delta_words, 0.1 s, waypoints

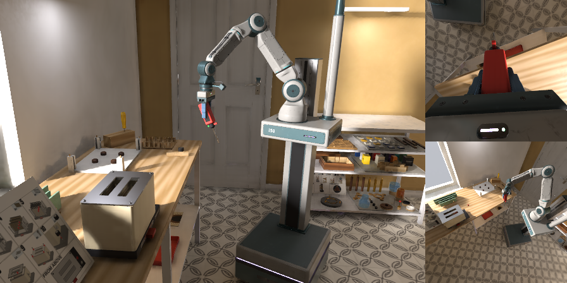R -27 348 1619, 0 100 1, -38 0 -92, 42. Base. Camera 623, 0 29 96, 100 -1 0

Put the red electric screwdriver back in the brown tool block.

R up 1 tipaway 0 close 10 B518499462
